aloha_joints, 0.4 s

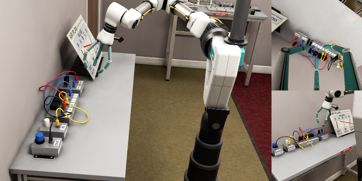R joints 112 55 -107 127 81 -76 -20, 575 -199 214, 34 1 -94, -5 100 -1, 59, tips 0 -35 199, 31 18 199, -32 18 200. Torso joints 385. Base. Camera 284 1252 894, 5 -88 -47, -99 -9 7
[1.963, 0.955, -1.871, 2.215, 1.407, -1.332, -0.349, 0.34, 0.000, -0.035, 0.199, 0.031, 0.018, 0.199, -0.032, 0.018, 0.200, 0.385, 0.000, 0.000, 0.000]

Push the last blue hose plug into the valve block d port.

[1.960, 1.065, -1.925, 2.457, 1.224, -1.325, -0.190, 0.33, 0.000, -0.036, 0.200, 0.031, 0.018, 0.199, -0.031, 0.018, 0.200, 0.384, 0.000, 0.000, 0.000]
